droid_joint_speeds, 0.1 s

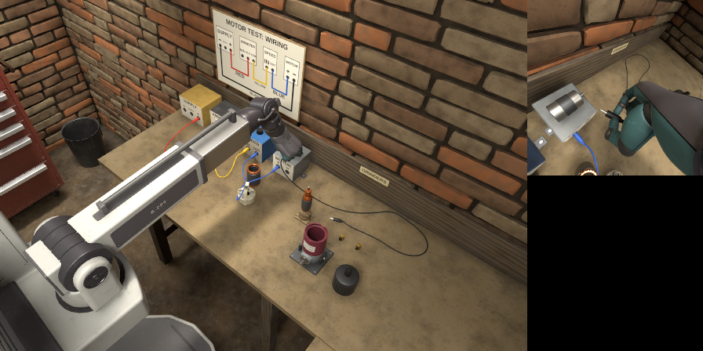R joints -2 92 162 -21 -77 79, 761 -18 1016, 10 27 -96, 33 -92 -22, 0, tips 18 37 104, 20 57 104, 7 32 70, -8 28 65, -17 31 56. Torso joints 704. Base. Camera -5 -612 1957, 50 46 -74, 68 -73 1

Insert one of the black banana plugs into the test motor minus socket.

[-0.07, -0.29, -0.102, -0.01, 0.02, 0.75, 1.00, 0.000, 0.000, 0.000, 0.000, 0.000, 0.000, 0.000, 0.000, 0.000, 0.000, 0.000, 0.000, 0.000, 0.000, 0.000, 0.000, 0.000, 0.000, 0.00]
